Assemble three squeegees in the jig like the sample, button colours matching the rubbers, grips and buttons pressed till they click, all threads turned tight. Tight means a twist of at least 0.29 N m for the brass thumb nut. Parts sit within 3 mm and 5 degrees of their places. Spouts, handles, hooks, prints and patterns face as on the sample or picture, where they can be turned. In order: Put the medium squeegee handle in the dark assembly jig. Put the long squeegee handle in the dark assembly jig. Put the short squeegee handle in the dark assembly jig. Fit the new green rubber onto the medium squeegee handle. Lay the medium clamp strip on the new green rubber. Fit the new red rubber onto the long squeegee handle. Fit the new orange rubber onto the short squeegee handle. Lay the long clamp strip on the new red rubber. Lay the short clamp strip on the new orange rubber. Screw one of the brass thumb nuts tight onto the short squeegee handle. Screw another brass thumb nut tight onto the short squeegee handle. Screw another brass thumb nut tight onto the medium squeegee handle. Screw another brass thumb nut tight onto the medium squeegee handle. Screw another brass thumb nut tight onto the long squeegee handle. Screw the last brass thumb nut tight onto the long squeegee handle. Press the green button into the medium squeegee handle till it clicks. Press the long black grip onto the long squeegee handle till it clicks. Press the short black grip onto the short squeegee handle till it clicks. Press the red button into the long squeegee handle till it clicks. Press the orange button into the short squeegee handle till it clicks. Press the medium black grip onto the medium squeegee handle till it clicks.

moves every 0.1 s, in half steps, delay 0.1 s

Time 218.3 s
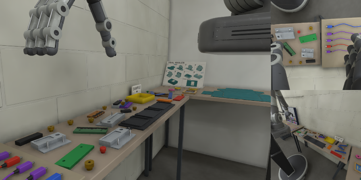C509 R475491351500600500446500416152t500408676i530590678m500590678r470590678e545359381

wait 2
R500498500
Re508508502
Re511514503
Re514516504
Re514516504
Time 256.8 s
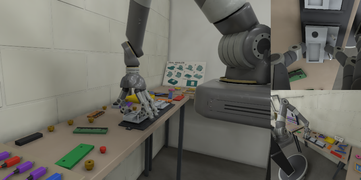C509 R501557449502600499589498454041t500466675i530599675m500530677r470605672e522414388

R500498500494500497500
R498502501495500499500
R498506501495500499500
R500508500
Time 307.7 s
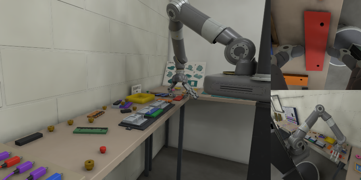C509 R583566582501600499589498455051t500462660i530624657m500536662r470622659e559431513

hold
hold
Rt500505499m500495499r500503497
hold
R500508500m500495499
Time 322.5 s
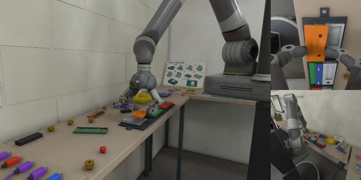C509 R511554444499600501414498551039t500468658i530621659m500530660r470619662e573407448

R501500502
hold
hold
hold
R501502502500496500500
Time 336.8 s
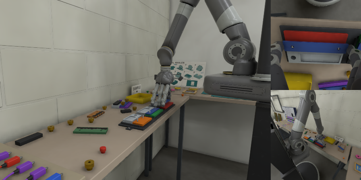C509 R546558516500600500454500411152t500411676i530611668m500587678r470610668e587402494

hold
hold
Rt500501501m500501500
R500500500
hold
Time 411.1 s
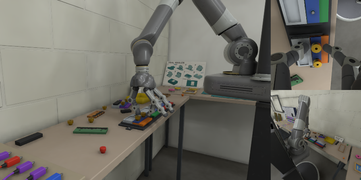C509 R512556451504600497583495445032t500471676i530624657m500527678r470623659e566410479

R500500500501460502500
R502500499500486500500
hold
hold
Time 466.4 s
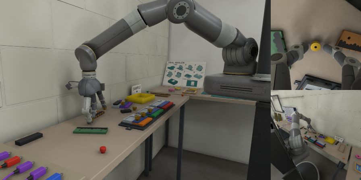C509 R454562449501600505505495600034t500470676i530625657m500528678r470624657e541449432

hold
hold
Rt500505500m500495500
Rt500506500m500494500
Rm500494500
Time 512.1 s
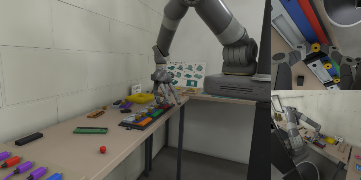C509 R539555504503600496554495416020t500476676i530611668m500520678r470614666e554435424

R500500500500454500500t500497500i500501499m500503500r500499501
R500500500500428500500t500496500m500504500
R501500502500404500500t500495500i500505497m500505500r500504497
R500500500500390500500t500497500i500507495r500508494
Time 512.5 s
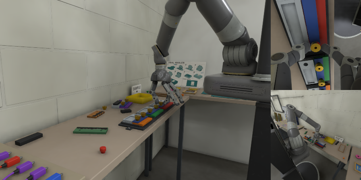C509 R539555504505600497579495439026t500474676i530611667m500523678r470613667e556430427

R502500499500388500500i500508494r500508494
R502498499499388498500i500508494r500506495
R500498500499388498500r500505495
R500500500500388500500i500504497r500504496
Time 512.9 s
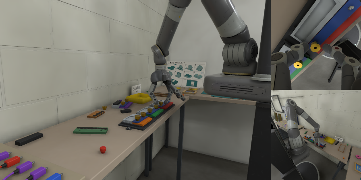C509 R539555504506600502595494531032t500471676i530621660m500527678r470621660e562419437

R500500500500390500500i500503498r500503497
R500498500500390500500
R502500499498388501500
R502500499498388501500r500505496
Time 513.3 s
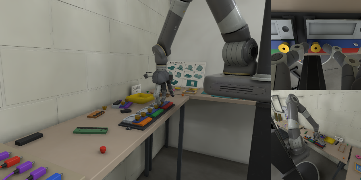C509 R539555504503600505538494592033t500471676i530625657m500527678r470621660e570409448

R501498502500390500500
R501500502499390498500r500503497
R500500500499388498500e521484548
R500500500500390500500
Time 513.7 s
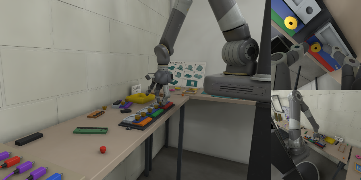C509 R539555504498600505454495589033t500471676i530625657m500527678r470624657e576403462

R502498499498392501500
R501500502497394499500
R501500502499396498500
R500500500500394500500
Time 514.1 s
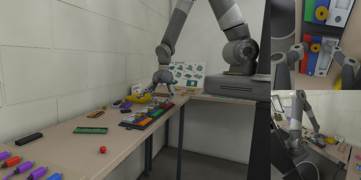C509 R539555504496600502403496525033t500471676i530625657m500527678r470625657e581401472

R500498500498394501500e510498533
R501500502497394499500
R500500500499390498500
R500500500500388500500
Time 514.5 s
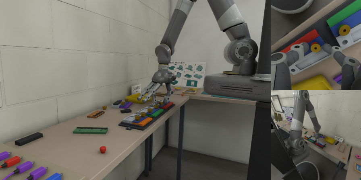C509 R539555504496600498411495455033t500471676i530625657m500527678r470625657e583400480

R500500500498390501500
R498500501498390501500
R498500501500388500500
R500500500500388500500
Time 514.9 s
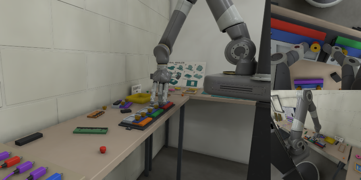C509 R539555504499600495487495401033t500471676i530625657m500527678r470625657e585401487

R502500499499388498500e500506516
R500500500499398498500
R497500499500422500500
R500500500500448500500
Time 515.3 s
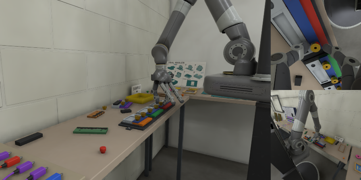C509 R539555504504600496563495422033t500471676i530625657m500527678r470625657e586402491

R502500499500476500500
R500500500
hold
hold
R500500500500502500500t500506500m500494500
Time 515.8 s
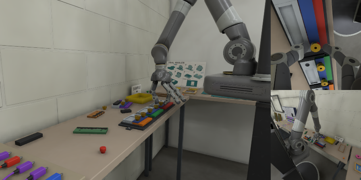C509 R539555504504600497575495434033t500471676i530625657m500527678r470625657e586402493

R500500500500506500500
R500500500500510500500t500506500m500494500
R501500502500518500500t500501499m500498499
R501500502500538500500t500503499i500498502m500496498r500496503
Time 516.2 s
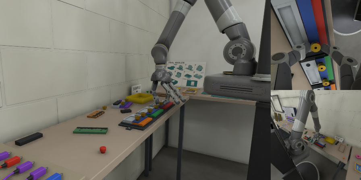C509 R539555504504600497572495431023t500475676i530625657m500522678r470625657e586402492

R502500499500558500500i500495504r500493506
R500500500500582500500t500503499i500494505m500495499r500493506
R500500500500604500500i500495504r500494505
R502500499501610502500i500494505m500497499r500493505
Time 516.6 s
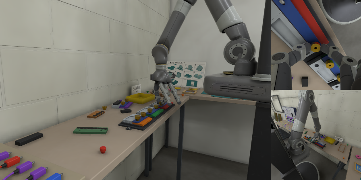C509 R539555504503600495535495407020t500476676i530620661m500520677r470619662e585402491

R502500499501610502500i500494505m500497499r500494504e494494469
R500500500500612500500r500495503
R500500500500612500500i500499500
R500500500500610500500i500502498
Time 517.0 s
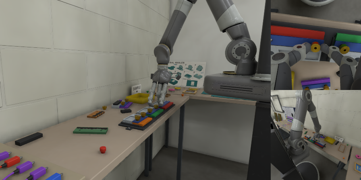C509 R539556504498600496452495412020t500476676i530614666m500520677r470612667e584400485

R500500500500610500500i500501499
R500500500502610499500i500497502
R500500500502608499500
R502500499500606500500
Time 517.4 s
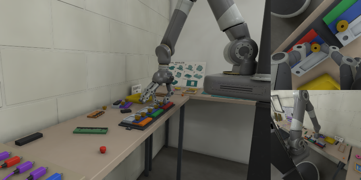C509 R539556504495600499402495479020t500476676i530614665m500520677r470610667e582400478

R500500500500606500500
R499500498500608500500e482508448
R499500498502610499500
R500500500502610499500
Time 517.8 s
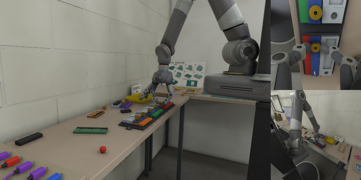C509 R539556504496600503418495558020t500476676i530611667m500520677r470610667e579401469

R500500500503610501500
R500500500503610501500
R500500500500612500500
R500500500500612500500
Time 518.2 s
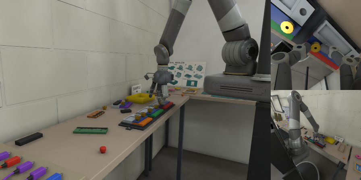C509 R539555504500600506490494599020t500476676i530611667m500520678r470610667e574405457

R500500500500610500500e467534438
R500500500502610499500
R500502500502612499500
R500500500501612502500
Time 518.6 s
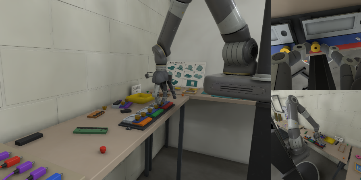C509 R539555504504600504561495579020t500476676i530611667m500520678r470610667e567412444

R500500500501610502500
R500502500500610500500
R501500502500612500500
R501500502500610500500
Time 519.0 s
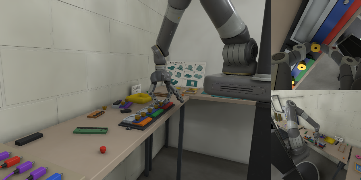C509 R539556504505600500600495494020t500477675i530611667m500520678r470610667e560422433

R501500502500608500500
R500500500500590500500
R500500500500566500500
R501500502500538500500
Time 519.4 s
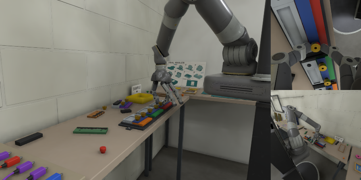C509 R539556504504600496565495425020t500477676i530611667m500520678r470610667e554433425

hold
hold
R502500499500494500500
R502500499500484500500t500501500m500499500
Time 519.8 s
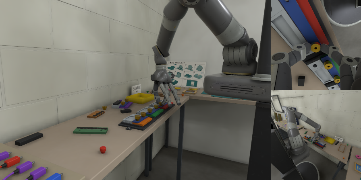C509 R539556504503600496552495415020t500477675i530611667m500520678r470610667e553436424

R500500500500464500500t500499500m500501500
R500500500499442498500t500498500m500502500
R500500500499418498500t500497500m500503500
R501500502500398500500t500496500m500504500
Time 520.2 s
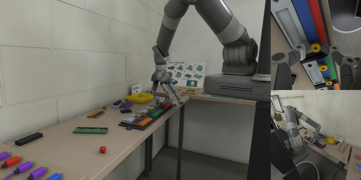C509 R539556504504600496573494431022t500475676i530611667m500521678r470610667e555432426

R500500500500388500500
R502500499500388500500i500504497m500503500r500504497
R500498500500388500500i500508494r500509494
R500498500500388500500t500499500i500510492m500502500r500510493
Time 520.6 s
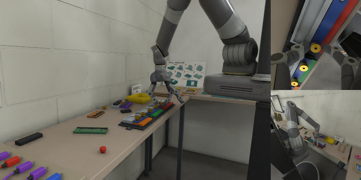C509 R539556504506600500600494507030t500472676i530612667m500525678r470611667e560421435

R500500500500388500500i500509493r500509494
R502500499500390500500r500506495
R502498499499390498500i500503497
R500498500499388498500i500501499r500502498
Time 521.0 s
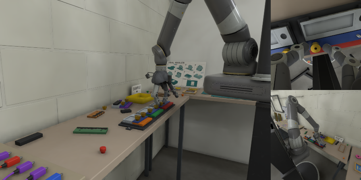C509 R539556504503600505559494580032t500471676i530623658m500527678r470623659e568411446

R500500500498388501500r500504496
R501500502498390501500r500504496
R503500501500390500500
R502500499499388498500r500504496
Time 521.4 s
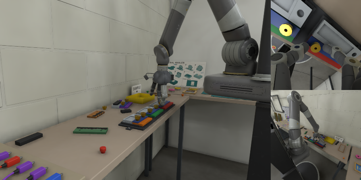C509 R539556504499600505477495597032t500471676i530624657m500527678r470622659e575404460

R500500500499390498500r500503497e519488545
R499498503498394501500
R500500500498394501500
R501500502499394498500
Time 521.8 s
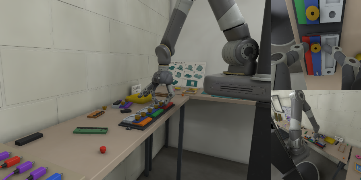C509 R539556504496600503412495546032t500471676i530624657m500527678r470621660e580401470

R500500500499394498500
R500498500498394501500r500503497
R501498502498394501500e509500532
R501500502499390498500
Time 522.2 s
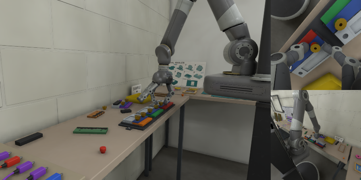C509 R539556504495600499406495466032t500471676i530624657m500527678r470621660e583400480

R499502498499388498500r500503497
R500500500498388501500
R501500502498388501500r500503497
R500500500500388500500r500503497
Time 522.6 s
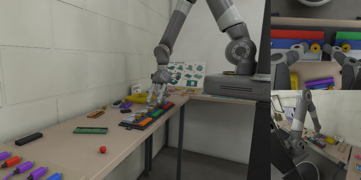C509 R539556504498600496454495411032t500471676i530624657m500527678r470619662e585401486

R497500499500390500500r500503497
R500500500500390500500r500507494e500504516
R500500500500406500500
R499500498500430500500r500508493
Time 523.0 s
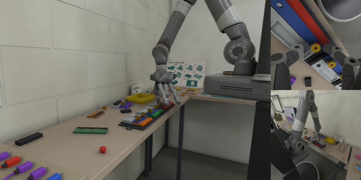C509 R539556504502600495538495408032t500471676i530624657m500527678r470617663e585402491

R500500500499460498500r500503497
hold
hold
hold
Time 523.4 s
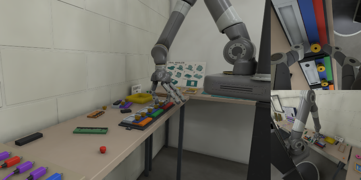C509 R539556504505600497575494434032t500471676i530624657m500527678r470625657e585402493

R500500500500502500500t500505500m500495500
R500500500500504500500
R500500500501510502500t500505500
R502500499501520502500t500505500m500495500
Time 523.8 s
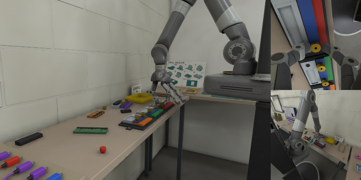C509 R539556504505600496574494433026t500474676i530624657m500524678r470625657e585402493

R502500499500538500500t500502500m500498500r500499501
R500500500500558500500t500502499i500495504m500496499r500494505
R500500500500582500500t500504499i500493506m500495499r500493506
R501498502500602500500i500492506r500492506
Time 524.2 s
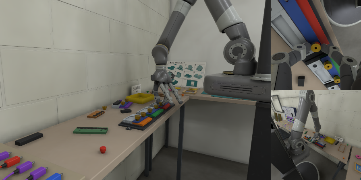C509 R539556504503600496544495410021t500477676i530622659m500520678r470622659e585402492

R501498502500610500500i500493506m500496499r500492506
R502500499500612500500i500493505r500493505e494496469
R502500499500612500500t500503499
R502500499502612499500i500497502r500497502
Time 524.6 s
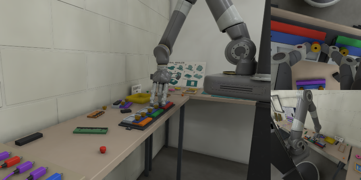C509 R539556504498600495462495408020t500477676i530613666m500520678r470613666e584401487

R500500500502612499500
R499498498500610500500
R500498500501608502500
R500500500501606502500
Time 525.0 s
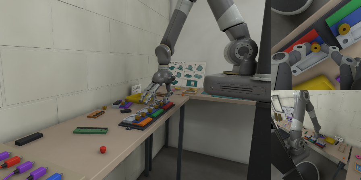C509 R539556504496600498409495459020t500477676i530612667m500520678r470611667e583400480

R499500498500606500500
R499500498500606500500e484506452
R499498498502608499500
R501498497502610499500
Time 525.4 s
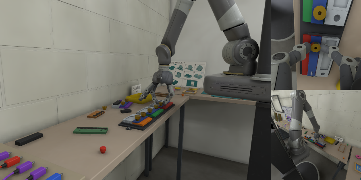C509 R539556504496600502413495549020t500477676i530612667m500520678r470611667e580401472

R500500500500610500500
R500500500500610500500
R500500500502610499500
R500500500502612499500
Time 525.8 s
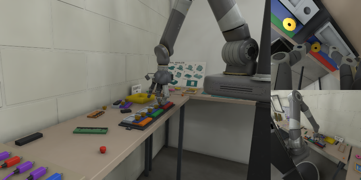C509 R539556504499600505469495595020t500477676i530612667m500520678r470611667e576403461

R500500500502612499500e468530436
R500500500501610502500
R500500500501610502500
R501500502500612500500
